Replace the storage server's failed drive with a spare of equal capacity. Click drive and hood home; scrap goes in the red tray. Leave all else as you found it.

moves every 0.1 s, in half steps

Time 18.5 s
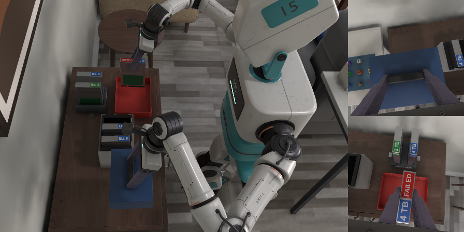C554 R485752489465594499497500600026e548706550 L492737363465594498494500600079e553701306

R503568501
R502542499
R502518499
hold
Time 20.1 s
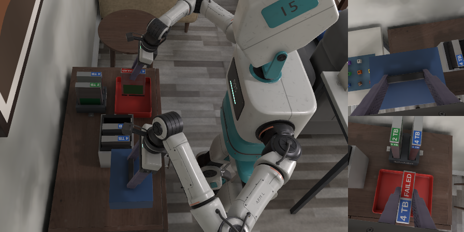C554 R485766489466594499497500600026e550712551 L492737363465594498494500600079e553701306

R502536499
R502526499
R502518499
R500518500500500500516
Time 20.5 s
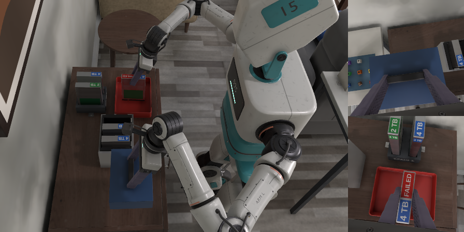C554 R485774489466594499497500600026e551714551 L492737363465594498494500600079e553701306

hold
R503502501
hold
hold
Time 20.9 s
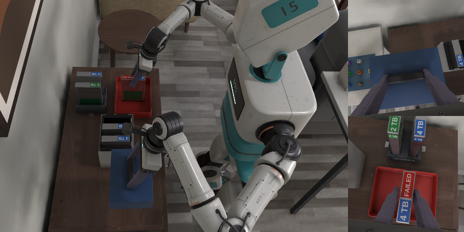C554 R485775489466594499497500600042e551715551 L492737363465594498494500600079e553701306

hold
hold
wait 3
R500502500
hold
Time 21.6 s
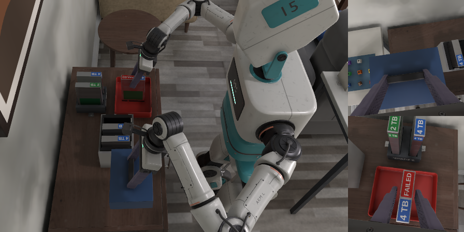C554 R485775489466594499497500600042e551715551 L492737363465594498494500600079e553701306

hold
hold
R500482500
R500460500
R496438500
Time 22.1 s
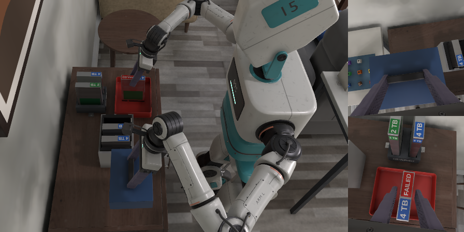C554 R485771489466594499497500600042e550714551 L492737363465594498494500600079e553701306

R485426502
R454442501
R422466502500498500500
R403486501e456488465
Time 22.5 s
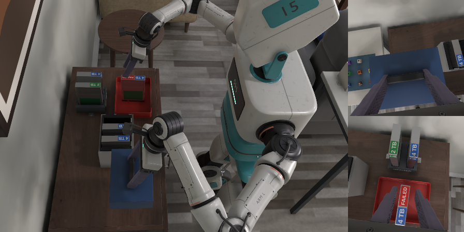C554 R475759489466594499496500600042e545711547 L492737363465594498494500600079e553701306

R400494503501496502500e456490461
R400498503
R402500502499496503500
R406500502
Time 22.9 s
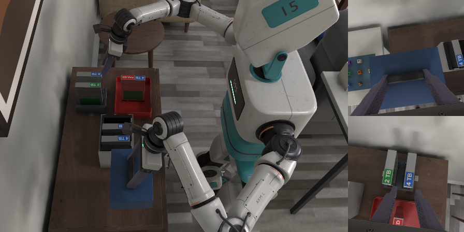C554 R454758489466594498494500600042e534709537 L492737363465594498494500600079e553701306

R416498503500498504500
R437498503
R457500502502498503500
R478500502
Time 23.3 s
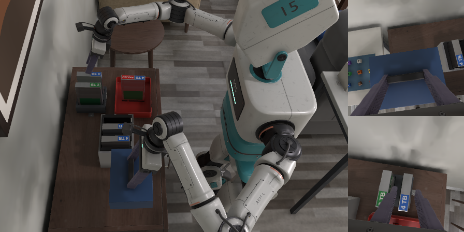C554 R440758490465594497492500600042e528708527 L492737363465594498494500600079e553701306

hold
hold
hold
R501522502498502501500
